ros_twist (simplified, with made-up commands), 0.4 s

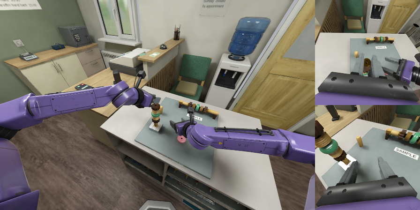R 516 -83 127, 77 28 -57, 35 -94 0, 61. L 544 41 268, 64 -51 -58, -62 -78 0, 23. Base. Camera 133 5 607, 73 5 -68, 6 -100 0

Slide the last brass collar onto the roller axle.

right_twist: {linear: {x: 0.000, y: 0.000, z: 0.000}, angular: {x: 0.00, y: 0.00, z: 0.00}}
right_gripper: {position: 0.061}
left_twist: {linear: {x: 0.002, y: 0.000, z: -0.017}, angular: {x: 0.00, y: 0.00, z: 0.00}}
left_gripper: {position: 0.000}
cmd_vel: {linear: {x: 0.000, y: 0.000}, angular: {z: 0.000}}
